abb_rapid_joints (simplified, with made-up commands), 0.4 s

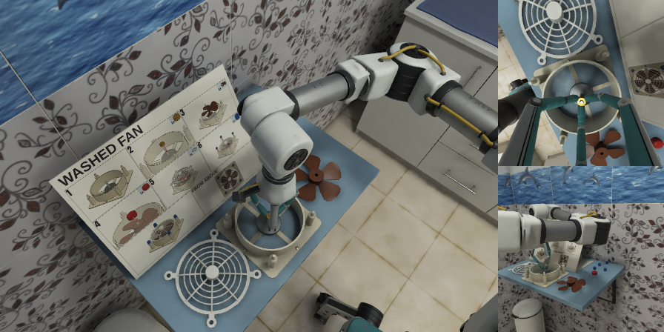R joints 83 32 -77 102 -97 99 -53, 481 -42 57, 0 0 -100, 52 -86 0, 12, tips 0 -12 199, 11 7 198, -11 7 199. Torso joints 313. Base. Camera 347 270 829, 28 -44 -85, -83 -56 2
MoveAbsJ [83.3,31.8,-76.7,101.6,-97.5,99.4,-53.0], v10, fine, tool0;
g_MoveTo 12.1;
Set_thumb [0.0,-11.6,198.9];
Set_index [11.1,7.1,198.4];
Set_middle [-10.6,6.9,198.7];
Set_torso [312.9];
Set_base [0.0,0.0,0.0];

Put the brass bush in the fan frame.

MoveAbsJ [82.3,31.9,-77.3,101.6,-98.5,98.4,-53.2], v30, fine, tool0;
g_MoveTo 0.0;
Set_thumb [0.0,-3.0,196.0];
Set_index [-3.6,-0.4,192.4];
Set_middle [3.1,1.5,193.7];
Set_base [0.1,0.0,0.0];
